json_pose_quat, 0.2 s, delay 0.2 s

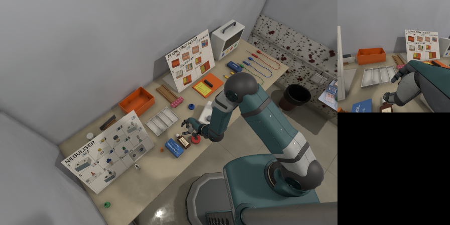R 401 321 937, -1 58 -82, 100 2 0, 20, tips 15 22 124, 16 71 126, 6 43 75. Base. Camera -32 446 1904, 50 -4 -87, -8 -100 1
{"arm": {"position": [0.401, 0.321, 0.937], "rotation": [0.218, -0.666, -0.682, -0.212], "gripper": 0.020, "thumb": [0.015, 0.022, 0.124], "index": [0.016, 0.071, 0.126], "middle": [0.006, 0.043, 0.075]}, "base": [0.000, 0.000, 0.000]}

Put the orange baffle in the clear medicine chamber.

{"arm": {"position": [0.352, 0.403, 0.918], "rotation": [0.236, -0.594, -0.745, -0.190]}}
